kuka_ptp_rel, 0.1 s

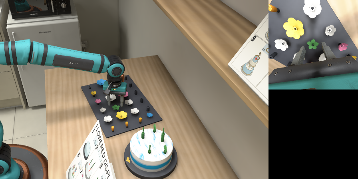R joints -14 5 106 0 69 -66, 671 149 50, 0 0 -100, -98 18 0, 54. Camera 670 -948 982, 7 79 -61, 100 -8 1

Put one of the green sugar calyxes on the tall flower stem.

PTP_REL {A1 0.01, A2 0.07, A3 0.21, A4 -0.01, A5 -0.24, A6 0.25}
